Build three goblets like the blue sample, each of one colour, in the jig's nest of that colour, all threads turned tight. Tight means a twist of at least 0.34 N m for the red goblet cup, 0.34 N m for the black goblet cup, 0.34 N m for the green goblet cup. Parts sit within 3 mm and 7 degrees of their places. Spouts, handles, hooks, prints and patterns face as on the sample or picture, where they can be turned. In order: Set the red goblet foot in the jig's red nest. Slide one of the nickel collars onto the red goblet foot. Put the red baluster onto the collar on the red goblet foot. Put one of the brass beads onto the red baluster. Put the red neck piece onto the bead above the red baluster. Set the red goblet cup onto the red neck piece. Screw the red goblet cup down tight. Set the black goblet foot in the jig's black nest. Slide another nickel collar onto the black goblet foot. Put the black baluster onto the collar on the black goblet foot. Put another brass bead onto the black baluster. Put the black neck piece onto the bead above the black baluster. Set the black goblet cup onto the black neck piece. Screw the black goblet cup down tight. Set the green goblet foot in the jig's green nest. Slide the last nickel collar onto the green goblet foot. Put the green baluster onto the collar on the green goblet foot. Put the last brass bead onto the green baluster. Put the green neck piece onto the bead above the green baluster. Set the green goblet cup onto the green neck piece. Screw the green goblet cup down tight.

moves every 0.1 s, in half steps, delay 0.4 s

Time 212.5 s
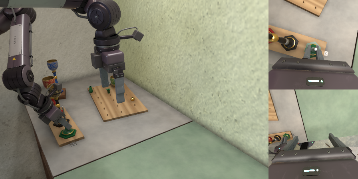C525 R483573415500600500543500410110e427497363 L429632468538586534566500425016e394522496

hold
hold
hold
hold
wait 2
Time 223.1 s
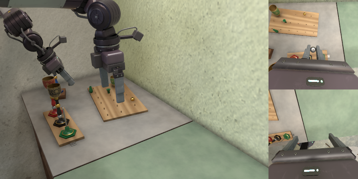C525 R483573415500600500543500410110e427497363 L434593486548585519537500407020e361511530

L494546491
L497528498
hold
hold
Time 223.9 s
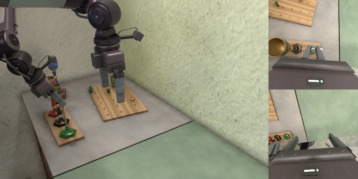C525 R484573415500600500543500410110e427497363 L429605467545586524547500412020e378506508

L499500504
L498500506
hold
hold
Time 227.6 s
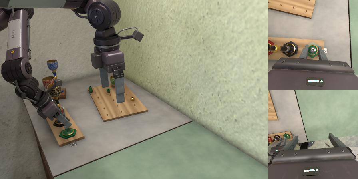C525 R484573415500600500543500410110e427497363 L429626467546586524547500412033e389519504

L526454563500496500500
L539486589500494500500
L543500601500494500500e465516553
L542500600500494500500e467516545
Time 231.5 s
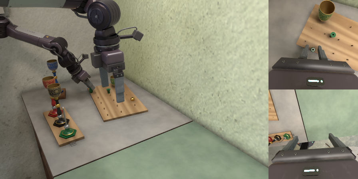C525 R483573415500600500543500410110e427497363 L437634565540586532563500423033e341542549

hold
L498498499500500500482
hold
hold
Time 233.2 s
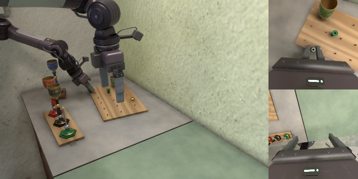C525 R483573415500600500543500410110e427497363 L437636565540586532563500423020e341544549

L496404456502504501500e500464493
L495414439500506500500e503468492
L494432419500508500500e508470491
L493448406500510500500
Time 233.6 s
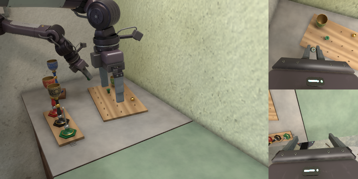C525 R483573415500600500543500410110e427497363 L437616564540586532563499422020e337538549

L491466398500510500500
L490482392500510500500
L491492391500512500500e534466482
L491496391499512502500e538456475
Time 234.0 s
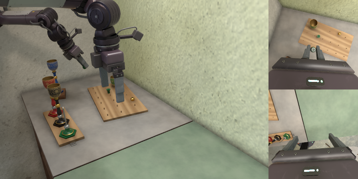C525 R483573415500600500543500410110e427497363 L436597551542586531560500420020e336531548

L490498392499510502500e544460474
L490500392500510500500e547454466
L488500391500512500500e548454460
L488498391500512500500e552462458
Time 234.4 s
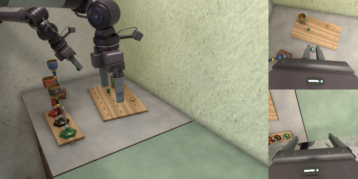C525 R483573415500600500543500410110e427497363 L434592528544585527553500415020e340525545

L490498392498512499500e553454446
L490498392498512499500e553454439
L489502394499512502500e557468440
L490508400499510502500e560484442
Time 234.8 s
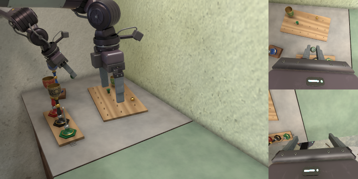C525 R483573415500600500543500410110e427497363 L432592504546586524546500411020e350515538

L491524420500508500500e557498451
L492540447500506500500e549510463
L496548473e539518481
L497544491e530520491
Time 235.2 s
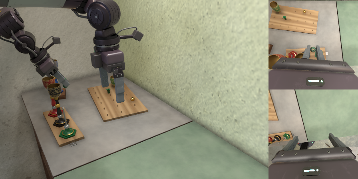C525 R483573415500600500543500410110e427497363 L430593480548586520538500407020e362505525

L497524498e516514498
L497506501e503506502
Le499502504
hold
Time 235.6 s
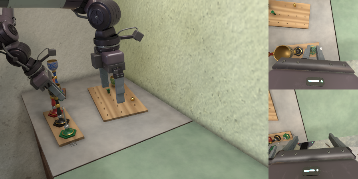C525 R483573414500600500543500410110e427497363 L429599467548586518533501406020e373506515

hold
hold
L496500502
L495500504
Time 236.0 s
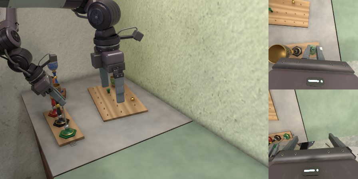C525 R483573415500600500543500410110e427497363 L429604467548586517534500406020e375508515

hold
hold
hold
L497500501
L497502501
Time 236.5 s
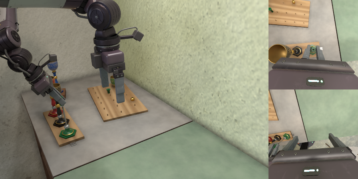C525 R483573415500600500543500410110e427497363 L429604467548586517534500406020e375508515

L497508501
L497510501
L498514499
L498520499
L497534501
L497548501
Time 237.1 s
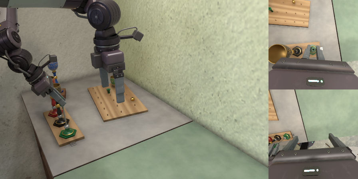C525 R483573415500600500543500410110e427497363 L429605467548586517534500406020e376509515

L497560501
L497566501e531534489
L497556501
L497536501
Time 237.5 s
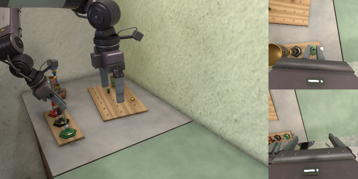C525 R483573415500600500543500410110e427497363 L429611467548586518534500406020e378511514

L496516499
hold
hold
L497500501500500500512
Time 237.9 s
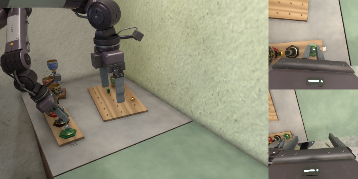C525 R484573415500600500543500410110e427497363 L429624467548586517534500406020e385519512

hold
hold
hold
hold
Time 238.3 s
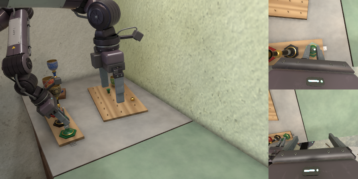C525 R483573415500600500543500410110e427497363 L429626467548586517533500406020e386520511

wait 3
L499476502
L499448502
L496424499
L498410503
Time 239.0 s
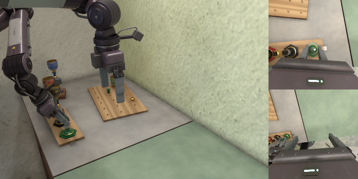C525 R483573415500600500543500410110e427497363 L429627467548586517534500406032e386520511

L516422520e452464528
L534446539e456482533
L553476557e469506539
L566500570e482520538
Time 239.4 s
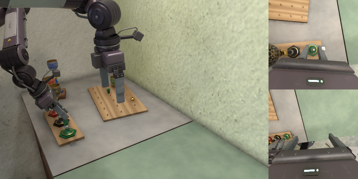C525 R484573415500600500543500410110e427497363 L429617467548586517533500406032e381515513

L570510575e488522533
L568508574
L567508573
L568508574
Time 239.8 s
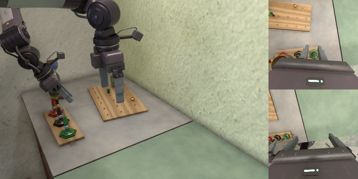C525 R483573414500600500543500410110e427497363 L435604473548586517533500406032e372510520

L569508573
L569508573e513520502
L569508573e519520496
L569506573e523534498
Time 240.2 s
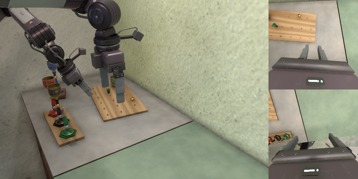C525 R484573415500600500543500410110e427497363 L451606490548586517534500406032e371515526

L568506572e528544497
L568508572
L568512572
L565520568
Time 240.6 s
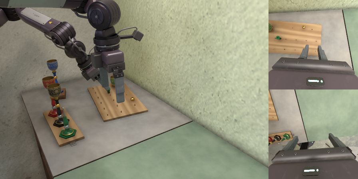C525 R483573415500600500543500410110e427497363 L469609508548586517533500406032e373520527

L553538554
L537556539
L518556519499502497500
L504546505
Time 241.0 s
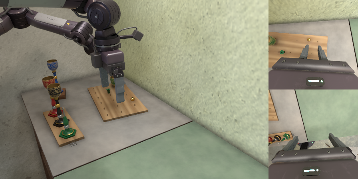C525 R483573415500600500543500410110e427497363 L485611525548586517533500406032e380529525

L497526501
hold
hold
hold
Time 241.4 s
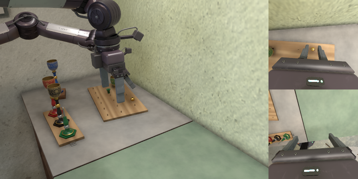C525 R484573415500600500543500410110e427497363 L494622534548586517533500405032e388539520

hold
hold
hold
L495498497
hold
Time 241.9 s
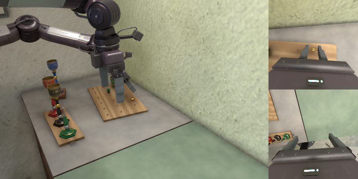C525 R483573415500600500543500410110e427497363 L494626534549586517533500405032e388542520

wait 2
L497516501
L497534501
L498544499e512542489
L498540499e512540486
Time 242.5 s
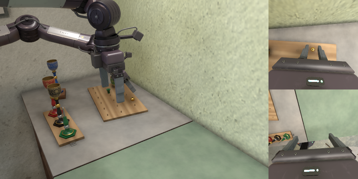C525 R483573415500600500543500410110e427497363 L494626534549586517533500405032e388541520

L497534498e511532491
L497524498
L494514498
hold
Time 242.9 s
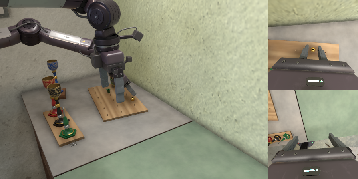C525 R483573415500600500543500410110e427497363 L494632534549586516533500406032e389546519

hold
hold
L497498501500500500483
hold
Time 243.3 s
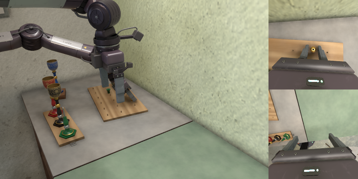C525 R483573415500600500543500410110e427497363 L494638534549586517533500405032e390550518

hold
hold
hold
hold
hold
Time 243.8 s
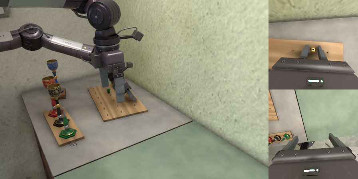C525 R483573415500600500543500410110e427497363 L494638534549586516533500405032e390550518

L496498499500500500494
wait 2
L497472501
L493446496
L476432479
L456432458
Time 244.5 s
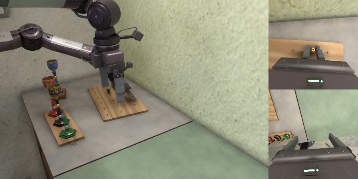C525 R483573415500600500543500410110e427497363 L494638534549586517533500405021e390550518

L439446440
L427464430
L425472426
L426474424e474468514
